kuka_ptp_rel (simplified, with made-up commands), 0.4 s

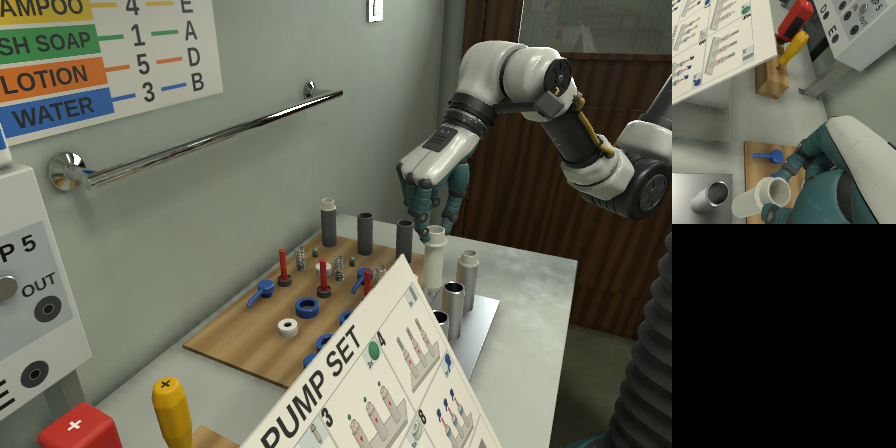R joints 28 2 107 5 -96 -3, 537 -230 229, 0 0 -100, 100 8 0, 11, tips 15 27 125, 15 62 126, 7 45 62, -10 42 56, -22 42 51. Torso joints 374. Base. Camera 913 222 515, -41 -81 -43, -89 46 -3

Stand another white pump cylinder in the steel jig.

PTP_REL {A1 0.19, A2 -2.71, A3 -1.74, A4 -0.70, A5 1.49, A6 -3.74}
GRIP(0.0)
